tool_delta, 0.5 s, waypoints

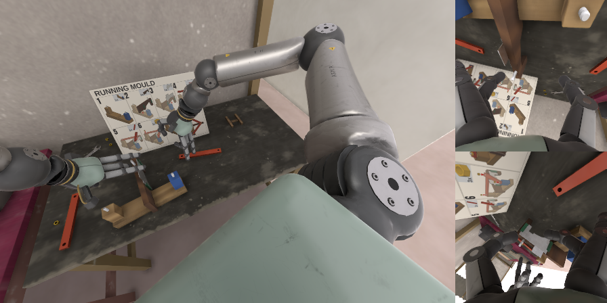R -230 451 411, -57 82 -2, 75 51 -43, 40, tips 0 -30 129, 23 102 130, 0 28 131, -23 102 129. L -378 439 243, -3 90 44, -89 17 -43, 94, tips 0 59 146, 23 -103 129, 0 -53 147, -23 -103 129. Base. Camera 587, 0 79 62, 100 0 0

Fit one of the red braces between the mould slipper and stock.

R525531496482514534500t500500500i500500500m500500500r500500500 L495583501496513504468t500486498i500501500m500521484r500500500 B500500500
